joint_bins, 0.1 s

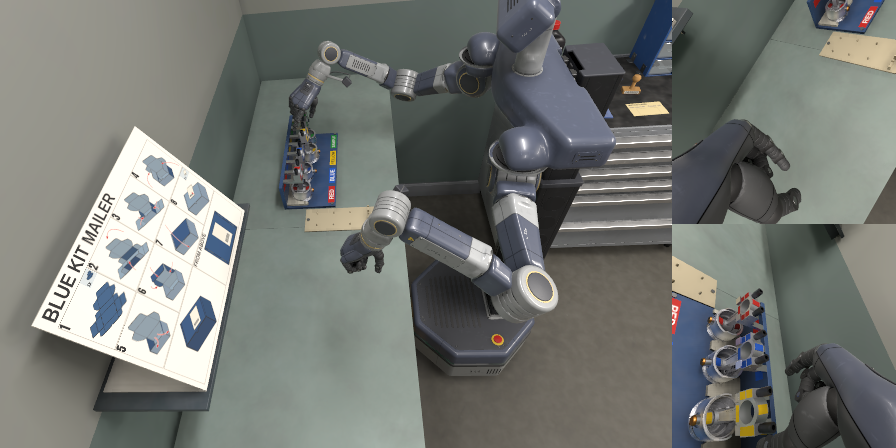R joints 41 66 -42 70 67 -82 -52, 633 -271 189, 27 -8 -96, 55 83 8, 53, tips 15 1 125, 15 96 126, 6 43 75, -10 41 66, -21 39 59. L joints 78 87 -63 96 92 -96 -7, 419 372 241, -24 11 -96, -88 40 26, 12, tips 15 -27 124, 15 -65 125, 7 -43 74, -10 -40 66, -22 -39 60. Torso joints 589. Base. Camera 408 928 1074, 9 -64 -77, -100 -3 -9

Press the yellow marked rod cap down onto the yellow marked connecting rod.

139 112 126 147 127 139 106 126 128 133 128 128 126 129 128 128 126 128 128 128 128 128 128 128 128 128 128 128 128 128 31 128 128 128 128 128 128 128 128 128 128 128 128 128 128 128 129 128 128 128
